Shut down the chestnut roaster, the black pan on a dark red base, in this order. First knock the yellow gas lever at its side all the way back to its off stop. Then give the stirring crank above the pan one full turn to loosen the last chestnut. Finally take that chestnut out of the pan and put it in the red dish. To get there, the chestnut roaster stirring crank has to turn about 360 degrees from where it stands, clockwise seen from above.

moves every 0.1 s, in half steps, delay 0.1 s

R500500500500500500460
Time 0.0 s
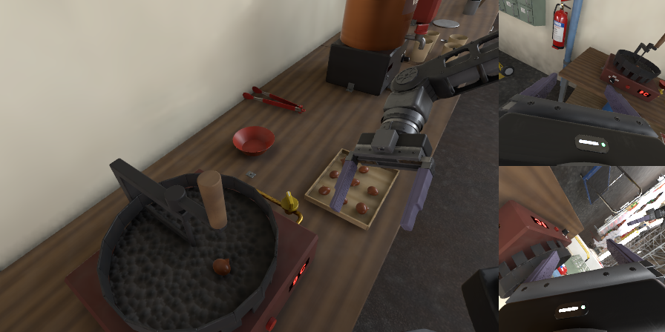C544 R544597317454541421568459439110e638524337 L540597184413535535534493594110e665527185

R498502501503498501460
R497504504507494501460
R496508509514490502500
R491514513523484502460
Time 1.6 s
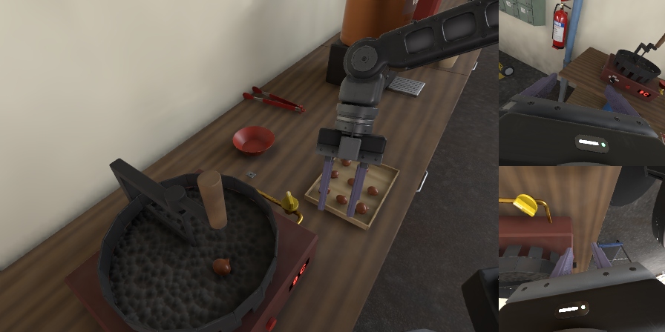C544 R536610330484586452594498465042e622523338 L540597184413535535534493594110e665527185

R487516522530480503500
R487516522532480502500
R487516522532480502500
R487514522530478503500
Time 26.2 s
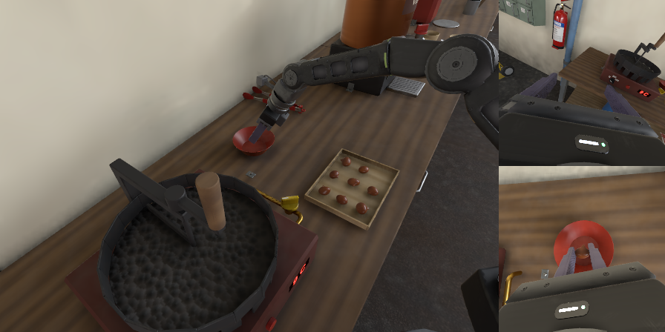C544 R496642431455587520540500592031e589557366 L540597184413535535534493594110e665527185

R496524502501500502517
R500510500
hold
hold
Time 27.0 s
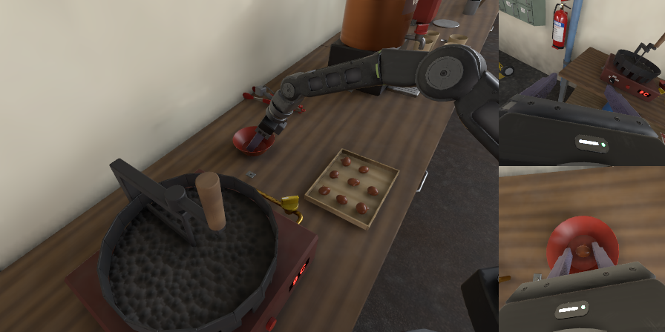C544 R495650431454587520540500592048e588561368 L540597184413535535534493594110e665527185

R505482497
R509462496
R516440492
R525422488500500500532
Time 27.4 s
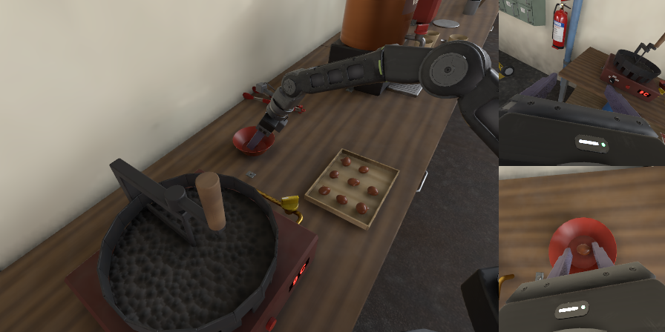C544 R496646431454586520540500592048e589559367 L540597184413535535534493594110e665527185

R536412482
R546410480
R551410477
R549414478
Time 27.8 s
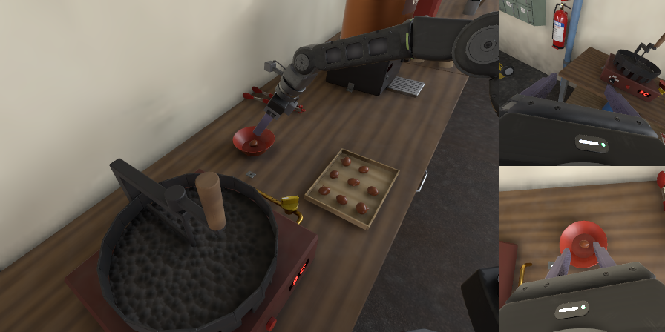C544 R503628428454586521540500591057e597546361 L540597184413535535534493594110e665527185

R540434482
R528456488
R513478494499500498500
R505494497
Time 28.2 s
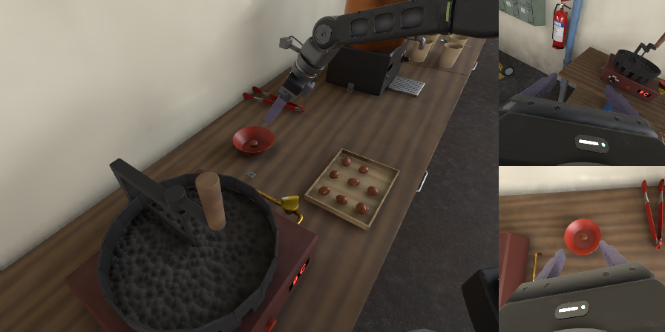C544 R512613424454586520540500591080e604536355 L540597184413535535534493594110e665527185

R502500499
hold
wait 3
R501498502
hold
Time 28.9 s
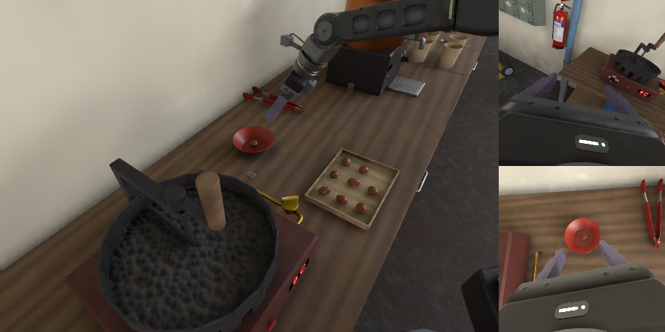C544 R512613424454587520540500591080e604536354 L540597184413535535534493594110e665527185

R502500499
hold
hold
hold
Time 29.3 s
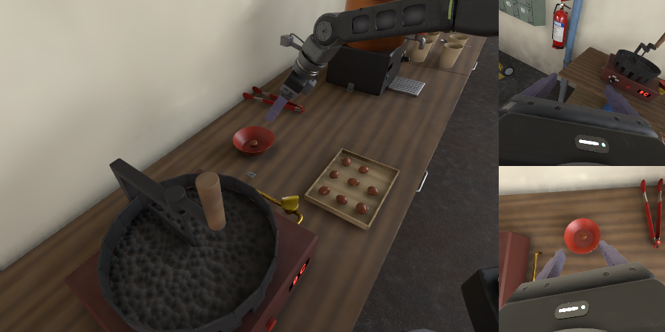C544 R512613424454587520540500591080e604536355 L540597184413535535534493594110e665527185

hold
hold
hold
hold
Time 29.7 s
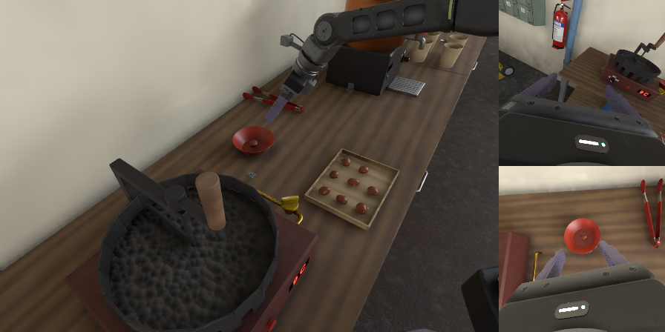C544 R512613424454587520540500591080e604536355 L540597184413535535534493594110e665527185

hold
hold
hold
hold
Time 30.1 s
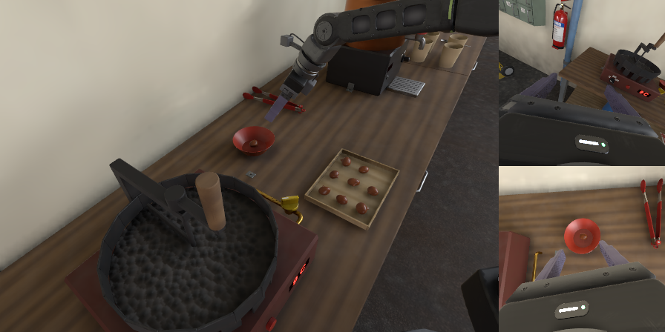C544 R512613424454587520540500591080e604536355 L540597184413535535534493594110e665527185

done
